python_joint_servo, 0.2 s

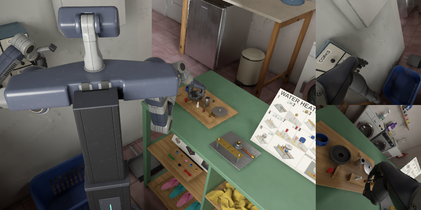R joints 31 24 -3 93 -36 -99 36, 385 -503 102, -24 -4 -97, 17 -98 0, 3, tips 18 33 106, 18 59 108, 7 44 68, -10 41 60, -21 40 54. L joints 72 83 -55 125 76 -98 45, 402 260 338, 0 0 -100, -100 0 0, 96, tips 15 12 123, 21 -106 124, 4 -106 125, -13 -107 122, -28 -102 104. Torso joints 657. Base. Camera -824 -51 1102, 76 -15 -64, -17 -98 2
right.servo_j([0.543, 0.418, -0.051, 1.619, -0.621, -1.722, 0.625])
right.gripper.move(0.003)
right.move_thumb(0.018, 0.033, 0.106)
right.move_index(0.018, 0.059, 0.108)
right.move_middle(0.007, 0.044, 0.068)
right.move_ring(-0.010, 0.041, 0.060)
right.move_little(-0.021, 0.040, 0.054)
left.servo_j([1.252, 1.452, -0.957, 2.180, 1.323, -1.714, 0.781])
left.gripper.move(0.096)
left.move_thumb(0.015, 0.012, 0.123)
left.move_index(0.021, -0.106, 0.124)
left.move_middle(0.004, -0.106, 0.125)
left.move_ring(-0.013, -0.107, 0.122)
left.move_little(-0.028, -0.102, 0.104)
torso.move(0.657)
base.move(0.000, 0.000, 0.000)

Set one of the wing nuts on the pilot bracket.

right.servo_j([0.632, 0.316, -0.011, 1.787, -0.579, -1.690, 0.450])
right.gripper.move(0.000)
right.move_thumb(0.018, 0.035, 0.105)
right.move_index(0.019, 0.055, 0.107)
right.move_little(-0.021, 0.040, 0.055)
left.servo_j([1.252, 1.452, -0.958, 2.179, 1.322, -1.713, 0.781])
left.move_little(-0.028, -0.104, 0.102)
